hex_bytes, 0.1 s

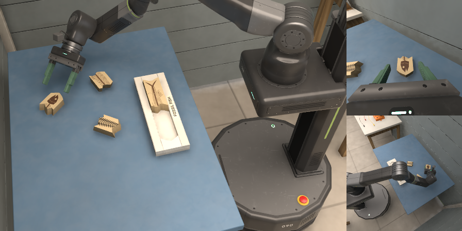R -386 1045 1000, -36 56 -75, -90 0 44, 76. Base. Camera 1112, 0 77 64, 100 -1 0

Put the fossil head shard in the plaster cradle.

8008008008008008004EB800800800
